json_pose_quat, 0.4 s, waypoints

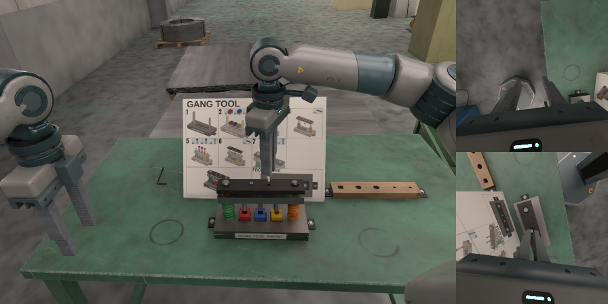R 601 -24 1049, 0 0 -100, -70 71 0, 9. L 486 379 1087, 0 1 -100, 94 -35 0, 57. Base. Camera 45 193 1485, 82 -18 -54, -26 -96 -7
{"right": {"position": [0.601, -0.024, 1.049], "rotation": [0.001, 0.379, -0.925, 0.000], "gripper": 0.009}, "left": {"position": [0.486, 0.379, 1.087], "rotation": [0.004, -0.820, -0.572, -0.001], "gripper": 0.057}, "base": [0.000, 0.000, 0.000]}

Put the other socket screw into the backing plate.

{"right": {"position": [0.601, -0.026, 1.049], "gripper": 0.000}, "left": {"position": [0.486, 0.378, 1.088], "rotation": [0.003, -0.820, -0.573, -0.004]}}
